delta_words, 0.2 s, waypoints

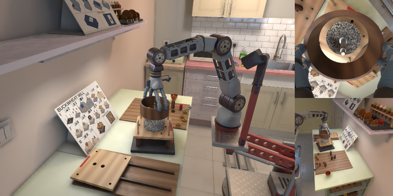R 46 490 979, 0 100 0, 46 0 -89, 126, tips 18 -82 142, 18 82 141, -18 82 141, -18 -82 142. Base. Camera 746, 1 43 90, 100 -1 0

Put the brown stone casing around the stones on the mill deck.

R down 54 away 1 tipaway 0t499517506i500473508m500474508r501526508 B500500500
